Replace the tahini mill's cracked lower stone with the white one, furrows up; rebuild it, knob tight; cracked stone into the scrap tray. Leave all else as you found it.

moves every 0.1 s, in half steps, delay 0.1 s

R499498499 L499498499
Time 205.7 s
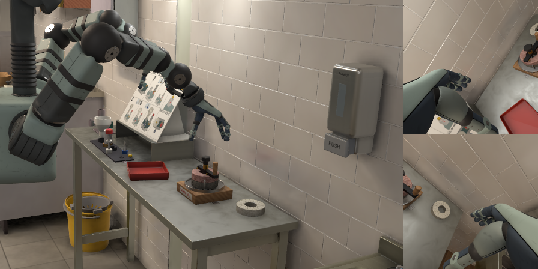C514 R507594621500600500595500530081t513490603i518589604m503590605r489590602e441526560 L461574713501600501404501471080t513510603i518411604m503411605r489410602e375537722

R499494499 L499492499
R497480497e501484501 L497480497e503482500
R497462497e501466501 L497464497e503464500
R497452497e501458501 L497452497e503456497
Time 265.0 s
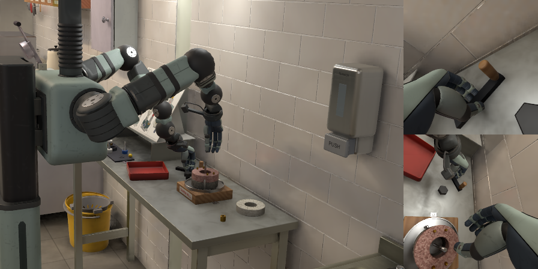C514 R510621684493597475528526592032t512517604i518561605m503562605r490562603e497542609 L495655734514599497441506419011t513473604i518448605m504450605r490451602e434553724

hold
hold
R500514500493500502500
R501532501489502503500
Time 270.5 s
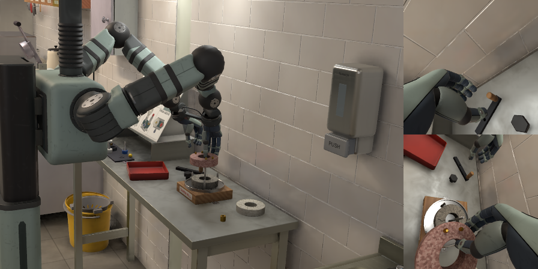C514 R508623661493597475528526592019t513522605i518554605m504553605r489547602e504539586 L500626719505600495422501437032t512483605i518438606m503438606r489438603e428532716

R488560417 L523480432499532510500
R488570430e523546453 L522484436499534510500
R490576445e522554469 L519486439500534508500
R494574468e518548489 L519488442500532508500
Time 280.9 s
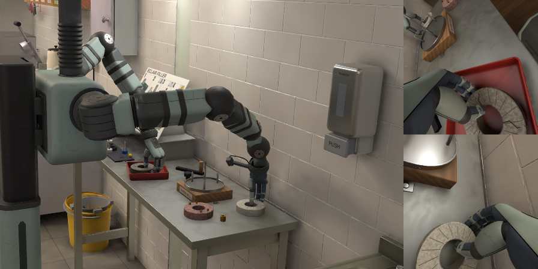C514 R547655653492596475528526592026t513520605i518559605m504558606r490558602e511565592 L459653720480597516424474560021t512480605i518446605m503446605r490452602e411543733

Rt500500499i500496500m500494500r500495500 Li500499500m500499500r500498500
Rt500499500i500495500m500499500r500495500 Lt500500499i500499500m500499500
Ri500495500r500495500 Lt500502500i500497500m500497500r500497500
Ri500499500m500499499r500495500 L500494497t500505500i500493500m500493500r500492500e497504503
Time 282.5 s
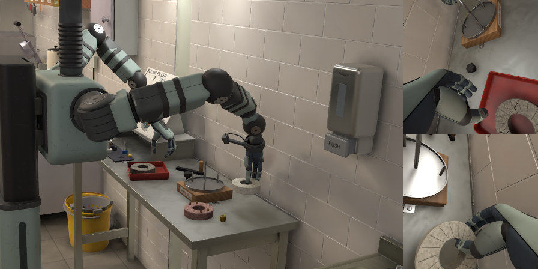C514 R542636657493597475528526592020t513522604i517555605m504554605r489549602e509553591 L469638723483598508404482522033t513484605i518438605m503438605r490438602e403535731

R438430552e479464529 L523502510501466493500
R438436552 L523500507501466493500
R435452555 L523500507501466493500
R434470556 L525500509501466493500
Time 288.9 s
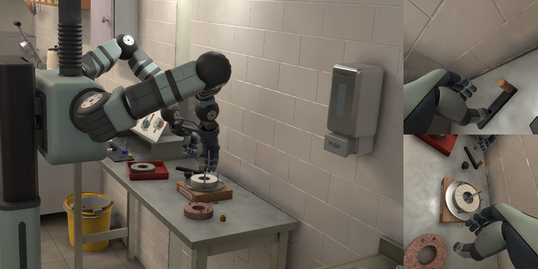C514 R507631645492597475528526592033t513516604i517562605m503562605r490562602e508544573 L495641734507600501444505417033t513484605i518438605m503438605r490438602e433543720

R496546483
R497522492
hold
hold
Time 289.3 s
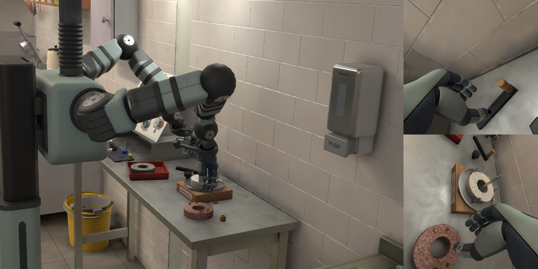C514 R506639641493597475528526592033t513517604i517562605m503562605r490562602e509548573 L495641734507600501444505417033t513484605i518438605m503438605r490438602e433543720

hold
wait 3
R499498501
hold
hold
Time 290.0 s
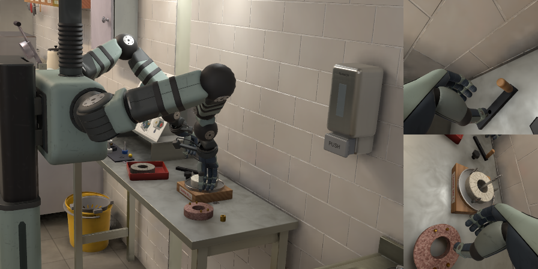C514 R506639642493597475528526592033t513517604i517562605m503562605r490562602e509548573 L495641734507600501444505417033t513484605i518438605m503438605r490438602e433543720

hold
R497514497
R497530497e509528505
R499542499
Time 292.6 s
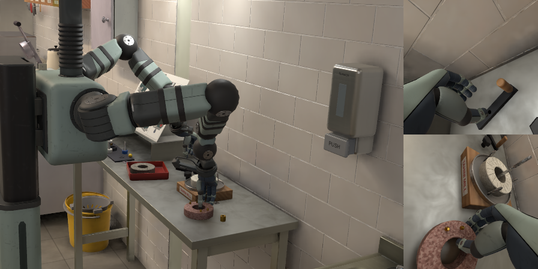C514 R506652641492597475528526592020t513524604i518557605m504556605r490552602e511556576 L495641734507600501444505417033t513484605i518438605m503438605r490438602e433543720

R497438506
R501428520
R503422535e488464519
R506420551e486464533
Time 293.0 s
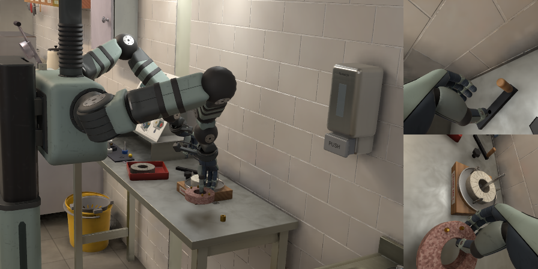C514 R507638645492597475528526592020t513524604i519556605m504556605r490552602e509548576 L495641734507600501444505417033t513484605i518438605m503438605r490438602e433543720

R506422562
R507426568
R507434570
R507452576
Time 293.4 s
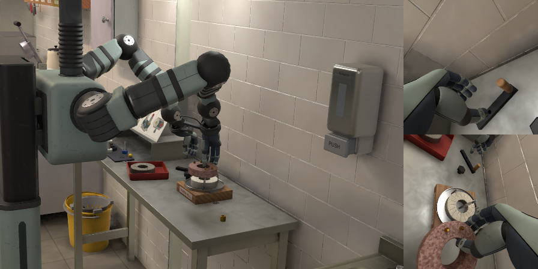C514 R508624658492597475528526592020t513524604i519556605m504556605r490552602e506541583 L495641734507600501444505417033t513484605i518438605m503438605r490438602e433543720

R507472582
R507490582
R509498577
R508500560
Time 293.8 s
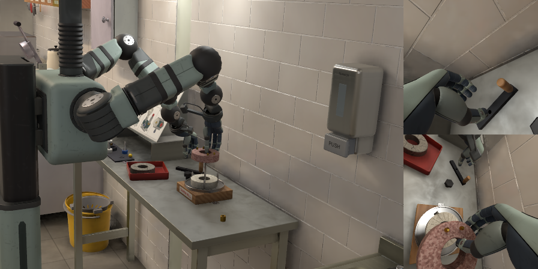C514 R510620678492596475528526592020t513524604i519556605m504556605r490552602e500541603 L495641734507600501444505417033t513484605i518438605m503438605r490438602e433543720

R504498541
R500496518
hold
hold
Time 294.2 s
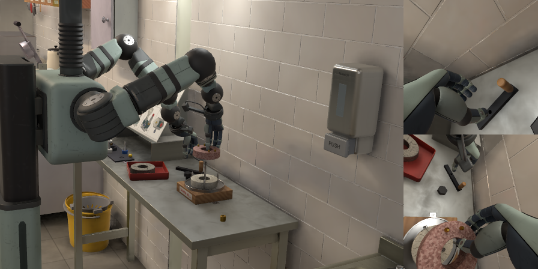C514 R511620684492597475528526592020t513524604i519556605m504556605r490552602e497542609 L495641734507600501444505417033t513484605i518438605m503438605r490438602e433543720

R500496497
hold
R497506497499500499500 L499506499t500498500i500501500m500501500r500503500
R496520496497500497500 L497520500t501491498i500505499m500503499
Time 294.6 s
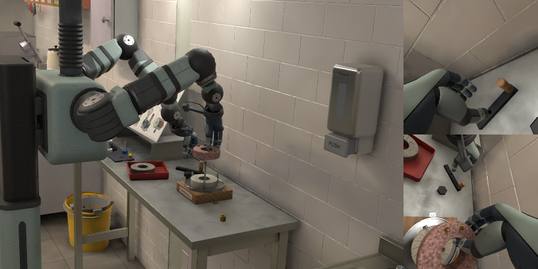C514 R511621684493597475528526592020t513524604i519556605m504556605r490552602e497542609 L495641734507600501444505417033t513483605i518438605m503438605r490438602e433543720

R496536496497500497500 L497532500t500498500i500502500m500502500r500501500
R496548496497500497500e508534512 L497544500t500494499i500503499m500502499r500501500
R496552496 L499544499t501487497i500507498m500504499
R498546496 L500534497t500501500i500500501m500501500
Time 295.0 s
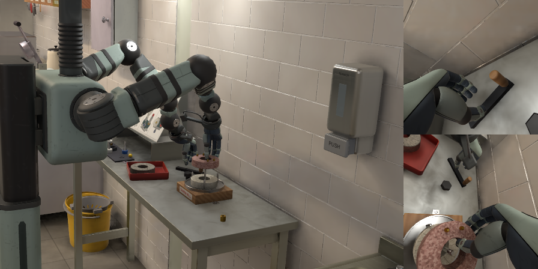C514 R510631684494596473529527592020t513524604i519556605m504556605r490552602e499548611 L495650735507600501444504417021t513476604i518443604m503441605r490440602e436549721

R498536496 L500524497i500498501
R497526497 L497520497
R499516499 L497514497
R500512497
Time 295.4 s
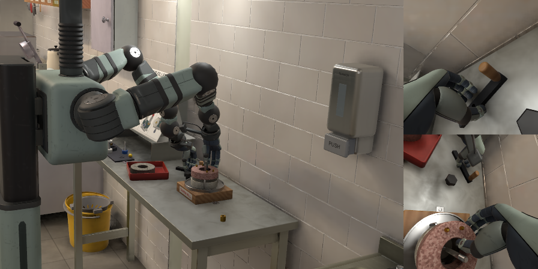C514 R510638684494596473529527592020t513524604i519556605m504556605r490552602e500552612 L495655735507600501444505417025t513479604i518441605m503442605r490441602e438553721

R497508497
R499502499
Lt500501501
hold
hold
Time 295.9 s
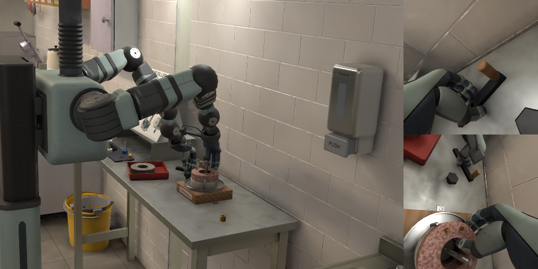C514 R510640684494596474529527592020t513523604i519556605m504556605r490552602e500553613 L495655735507600501444505417025t513479605i518441605m503441605r490441602e438553721

R498500496t501512497i499493498m500495498 L499500499t500498500i500504500m500503500r500504500
R498498496t500501500i500500501m500499500 Lt500495500i500507500m500507500r500507500
Rt500499500i500501500m500501500r500501500 Li500511500m500510500r500510500
Lt500495500i500506500m500505500r500505500
Rt500500499i500501500m500501500r500502500 Lt500495500i500505500m500505500r500505500
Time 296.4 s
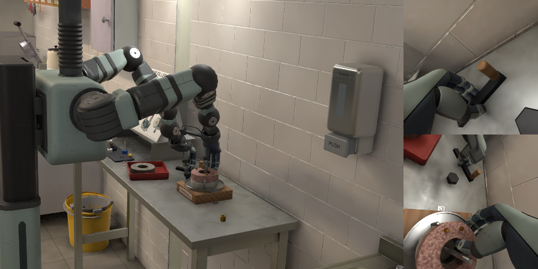C514 R510640684494596473529527592024t513521605i519557605m504557605r490552602e500553613 L495655735507600501444505417015t513477605i518449606m503450605r490449602e438553721

Rt500500499i500501500m500502500r500502500 Lt500496499i500503499m500501500r500504500
Rt500496500i500505500m500506500r500506500 Lt501487496i499508497m500503499r500506500
R499496499t500494500i500506500r500509500 Lt502479492i499512495m501505497
R499480499t500493501i499505500m500503500 Lt502476491i499513495m501506497r500504498
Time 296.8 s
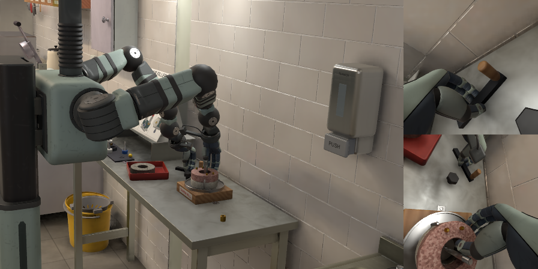C514 R510639684494596473529527592029t513520604i519561605m504561605r490558602e500553613 L495655735507600501444504417012t513475605i517451605m503451605r489453603e438553721

R500462497t499493500i499502500 Lt502476491i500514495r501505498
R500440494i499499500 Lt501477491
R499426489t498495500 L499496499r501504498
R504432466504500498500t499497500 L500480497
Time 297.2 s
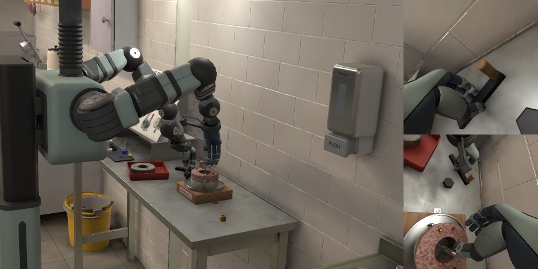C514 R510628683494596473529527592035t513515604i518563605m504562605r490562602e498546610 L495655735507600501444504417011t514475604i519451606m504451605r490453603e438553721

R509448439507500498500t500500501 L500460497e486478504
R514470416510500498500t500502500e532484405 L502442491500502500500e480468504
R514490403511500499500t500503500 L505434480499504499500
R515500396511500499500 L509432457500510497500
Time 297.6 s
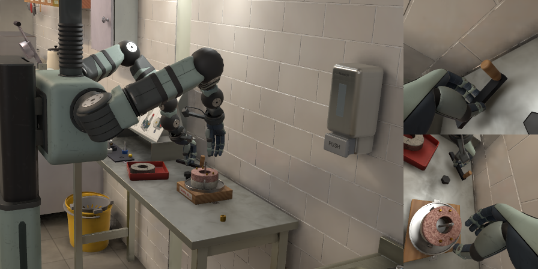C514 R513621667496598480529520593034t512515604i518562605m504562605r490562602e504541590 L495645733507600500443504418011t514475604i519451606m504451605r490453602e434546721

R515504396510500498500 L513436434499518499500
R514514400511498497500 L518442420497522497500
R515528406513498498500 L520446418497522497500
R513544410513500498500 L519446415497522497500
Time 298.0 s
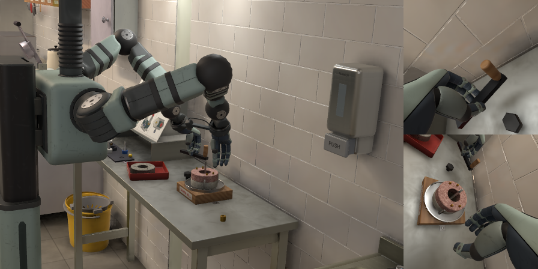C514 R518624646498599489529511595033t512516604i518562605m504562605r490562602e507544564 L499632717508600498432504427011t514475604i519451606m504451605r490453602e433536716

R511554416511500499500e498556404 L521446414497524497500
R511554421510500498500e491558408 L519452413496524496500
R510550429510500498500e484556419 L519460413496524496500
R507538444510500498500 L519474410497524497500
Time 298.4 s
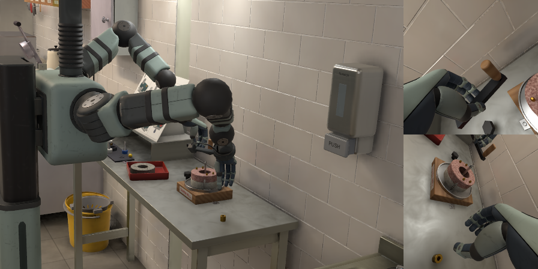C514 R521636628499600497529503596033t512516604i518562605m504562605r490562602e504556544 L504622698510599494420504441011t514475604i519451606m504451605r490453602e434530709

R504526463 L520486405497524497500
R500512482501500499500 L520496408496524496500e527508473
L517502418496522496500
R497498503 L511510443497516497500
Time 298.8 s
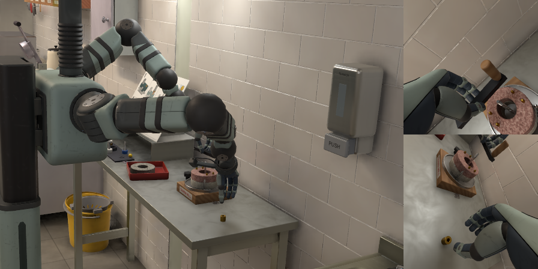C514 R522640623500600500529500596033t512516604i518562605m504562605r490562602e502560538 L509621678510599490410505456011t514475604i519451606m504451605r490453602e440530702

L507514466497510497500
L501510484
hold
R497498500 Li497515494r500503499
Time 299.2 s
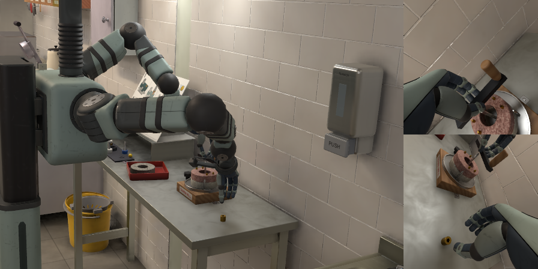C514 R522640623500600500529500596033t512516604i518562605m504562605r490562602e502560538 L510624673511599488409505460011t514475604i519451606m504451605r490453602e442532700

hold
hold
hold
hold
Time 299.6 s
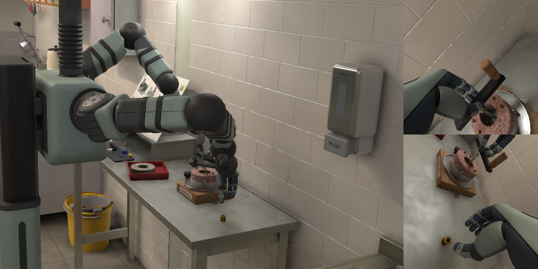C514 R522640623500600500529500596033t512516604i518562605m504562605r490562602e502560538 L510624673511599488409505460011t514474604i516450606m504451605r489454602e442532701

L499496501
hold
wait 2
R500514500t500502500i500499500r500499500 L496502502495506493500
R500530500t501509498i500495499m500497499 L495504503492510488500t499478491i501516493
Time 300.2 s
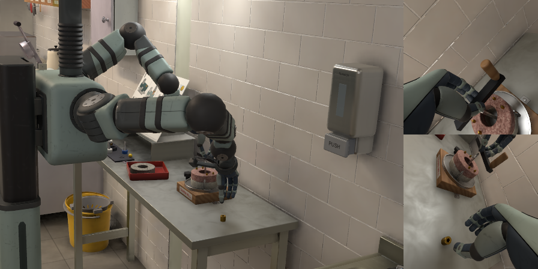C514 R522640623500600500529500596033t512516604i518562605m504562605r490562602e502560538 L510624673511599488409505460011t514474604i516450606m504451605r489454602e442532701

R497542500t500502500i500499500m500499500 L495506503494506492500
R499546499t501509498i500495499m500497499 L496506502
R500542497t500496501i500501501m499501501 L499504499i499514494m500504499
R499530499 L499502499
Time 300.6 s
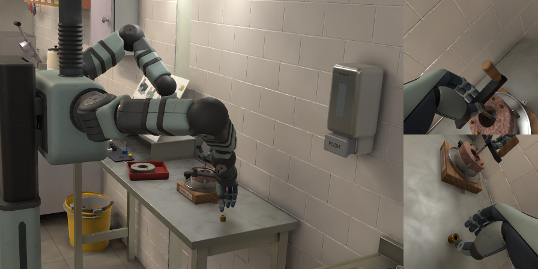C514 R522650623500600500529500596024t513523603i518559605m504560605r490561602e504564541 L510625673515598484407509464011t513475604i519451605m504451604r489453602e441534705

R497524500 L497502500
R496520502i500501500 L496502502
R499512501
L497498500
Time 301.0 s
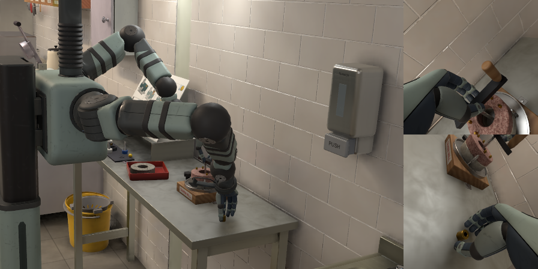C514 R522655623500600500529500596030t513518604i518560606m503561606r490561602e505566542 L510626673515598484407509464011t513475604i518451605m504451605r489453602e441534705

hold
hold
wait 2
R496496502
hold
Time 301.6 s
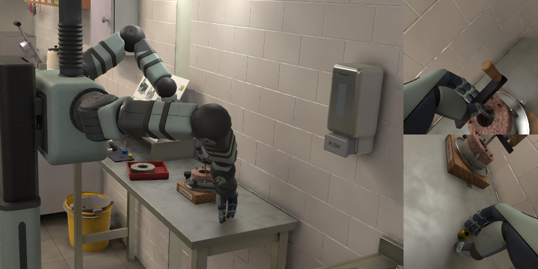C514 R522655623500600500529500596030t513518604i518561605m503561606r490561602e505566542 L510626673515598484407509464011t513475604i518451605m504451605r489453602e441534705

hold
hold
L499500501499496504500t501477491r501504498
L501504501496486513500
L501508501495484514500
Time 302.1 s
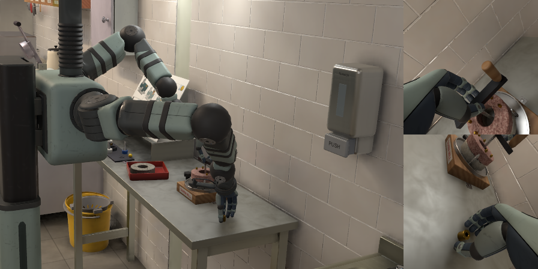C514 R522655623500600500529500596030t513518604i518561605m503561606r490561602e505566542 L510627673513598484408506461011t513475604i518451605m504451605r490453602e442535703

L500508500498492509500
L499508501
L497508500
L497508500
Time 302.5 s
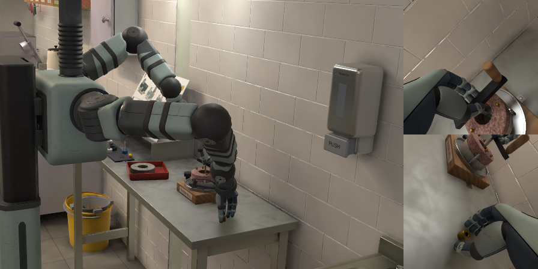C514 R522655623500600500529500596030t513518604i518561605m503561606r490561602e505566542 L511629673508598483410500456011t513475604i518451605m504451605r490453602e444536702

L497508500501500496500
L497508500503500494500
L494508500504500496500
L494508500504500496500
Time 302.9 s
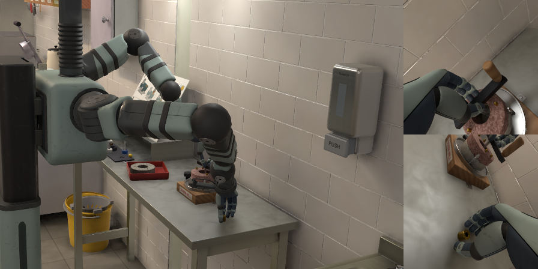C514 R522655623500600500529500596030t513518604i518561605m503561606r490561602e505566542 L511631673511598485410503456011t513475604i518451605m504451605r490453602e445537701

L497508500
L497508500
L497508500
L497508500
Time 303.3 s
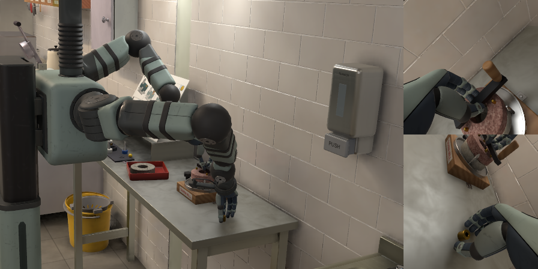C514 R522655623500600500529500596030t513518604i518561605m503561606r490561602e505566542 L510634673512598486410505456011t513475604i518451605m504451605r490453602e447538701

L497506500t502477491r500503499
L496504502
hold
L497500500
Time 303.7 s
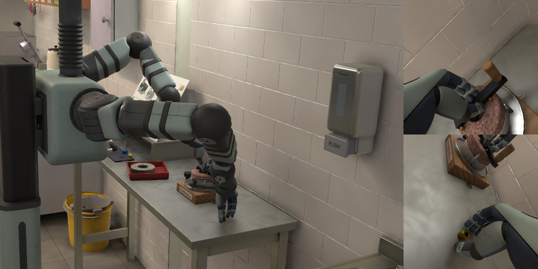C514 R522655623500600500529500596030t513518604i518561605m503561606r490561602e505566542 L510635673512598486410505456011t513475604i518451605m504451605r490453602e447539701

hold
hold
Rt500503500i500496500m500496500r500497500 Lt501488497i499507498m500502499r500502499
Rt500507500i500493500m500492500r500493500 L497498500t500501500i500501500m500501500r500501500
Rt500510500i500492500m500492500r500490500 Li500499500m500499500r500499500
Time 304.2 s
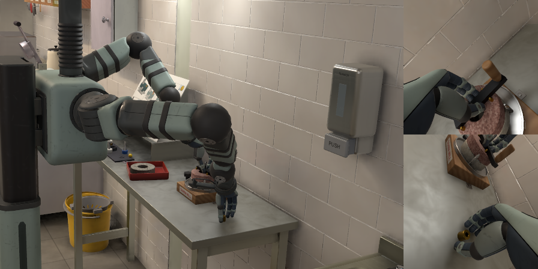C514 R522655623500600500529500596028t513519604i518559605m503559606r490560602e505566542 L510635673512598486410505456011t514475604i518450606m504451605r489453602e447539701

Rt500504500m500494499r500495500
Rt500504500i500495500m500495500r500495500 Lt500500499i500499500m500498500r500498500
Rt499500500i500499500m500499500 Li500499500m500498500r500498500
Rt500504499i500497499m500498499 Lt500504500i500495500m500495500r500495500
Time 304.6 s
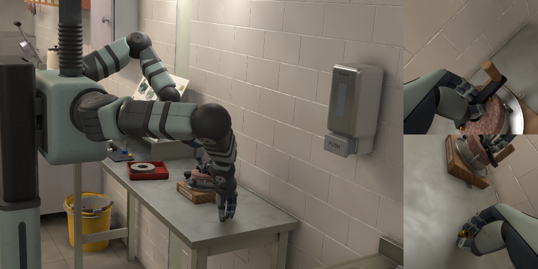C514 R522655623500600500529500596013t513526605i518551606m503551606r490552602e505566542 L510635673512598486410505456015t513477604i518449606m504449605r489451602e447539701

Rt501510497i500494498m501497498 L499496501t499507500i500491499m500492500r500490500
Rt501508498m501497499 L499482501t499505500i500493499
Rt500505499i500496499r500494500 L499464501t499501500r500493500
Rt500506499 L496444502i500499500
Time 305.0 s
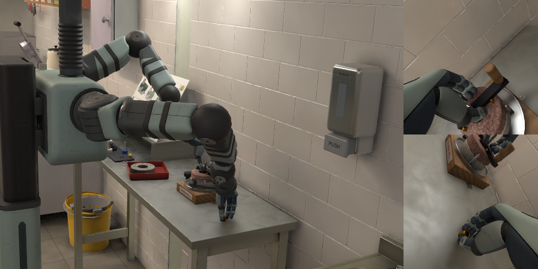C514 R522655623500600500529500596010t513528604i518550605m504550605r490550602e505566542 L511631673512598486410505456028t513482604i518441605m504442605r489442602e445537701

R497496500t500507498i499496499m500497499 L495430506
R497480500t501509498i499495499 L487436526503506500500e458468526
R499460501t501509497i499494498m500496498 L476454554506512503500
R496444507m500496499 L470476575507518504500
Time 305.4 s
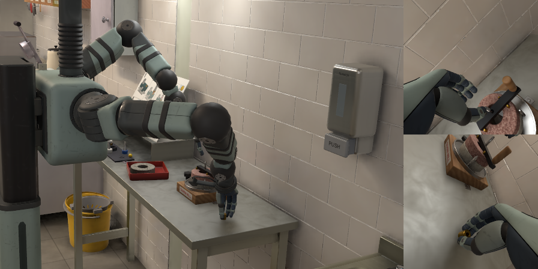C514 R522651623500600500529500596009t513528604i517550605m504550605r490545602e505564541 L508619679511599488408505460027t512481604i518441605m504441605r489440602e436529706

R494434513 L466492585507520504500
R490426529 L464504588509522505500
R487422545 L465514584509522505500
R485422556e509458541 L467536575509522505500
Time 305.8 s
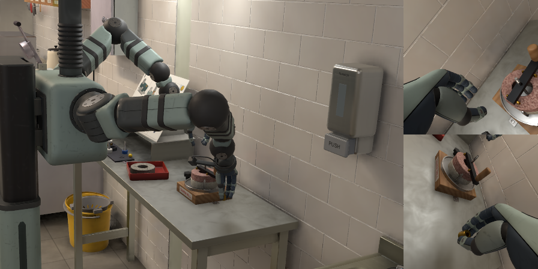C514 R521635629500600500529500596009t513528604i517550605m503550605r490545602e504556543 L500619698506600493403504476027t512481604i518441605m504441605r489440602e422531720

R484422563 L473554567509520505500
R484426566 L478564555509518505500
R481432569 L480566544507516504500e496548531
R477452579 L485552532506512503500
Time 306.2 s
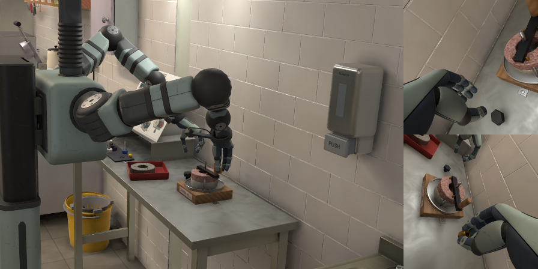C514 R517619644500600500529500596009t513528604i517550605m503550605r490545602e505545555 L495633710501600498401501490027t512481604i518441605m504441605r489440602e419539728

R474472589 L490534520504508501500
R473486594 L495516509
R473496594 L496504502500502500500
R475508588e502508593
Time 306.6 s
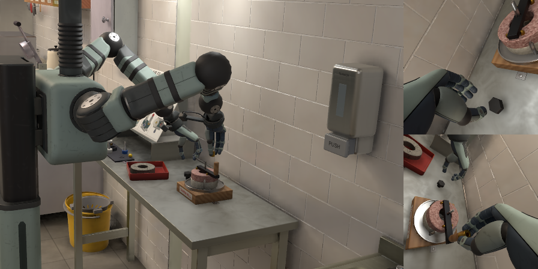C514 R512616662500600500529500596009t513528604i517550605m503550605r490545602e506540571 L494637714500600500400500493027t512481604i518441605m504441605r489440602e419542729

R479518578
R486528549
R492532517
R499520501
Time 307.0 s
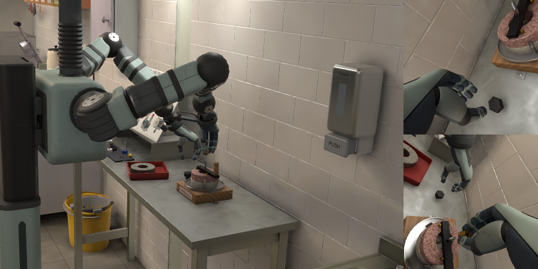C514 R508621676500600500529500596009t513528604i517550605m503550605r490545602e506544589 L494638714500600500400500494027t512481604i518441605m504441605r489440602e419543730

hold
hold
hold
hold
hold
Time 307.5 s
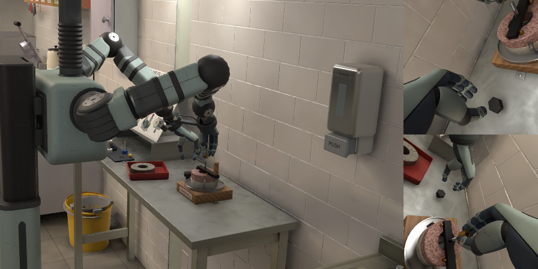C514 R508622676500600500529500596009t513528604i517550605m503550605r490545602e506544589 L494637714500600500400500494027t512481604i518441605m504441605r489440602e419543730

R498498496 L501498496
R500498494
hold
hold
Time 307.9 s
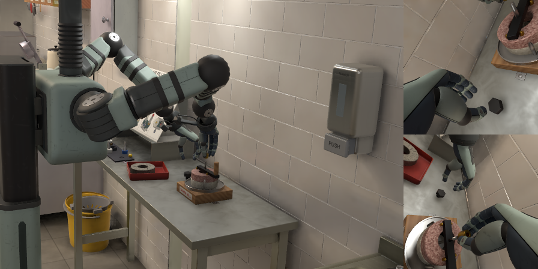C514 R508622676500600500529500596009t513528604i517550605m503550605r490545602e506544589 L494637713500600500400500494027t512481604i518441605m504441605r489440602e419542729

hold
Rt500508498m500496498 Li500498501m500499500
Lt500507502i500491502m500495501r500505498
Lt500517502i501481502m500485502r501516489
Lt500525500i502477500m501475501r502525472
Lt500523497i502479497m501474499r502522460
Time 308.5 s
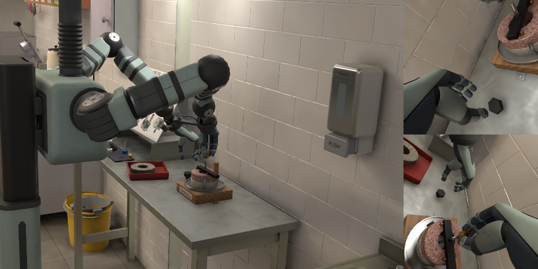C514 R508622676500600500529500596009t512528604i517549605m503549605r490545602e506544589 L494637713500600500400500494048t512491606i518428608m504433607r490451596e419542729

Li501487497r501510465
Lm501491498r501501480
Lr500499493
Lr500500498
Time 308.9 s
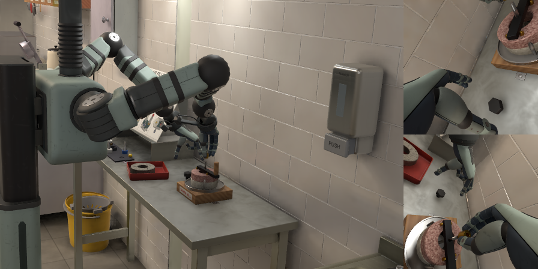C514 R508622676500600500529500596009t512528604i517549605m503549605r490545602e506544589 L494637713500600500400500494080t512509603i520411604m505411605r492466557e419542729

hold
R497502497501500499500 Lt500491501i500503501m500504500r500500499
R498506496504500496500 Lt500488502i500507501m500508500
R498510496505500494500 Lt500485501i500510500m500510500
R496508496504500496500 Lt500487501i500510500m500511501
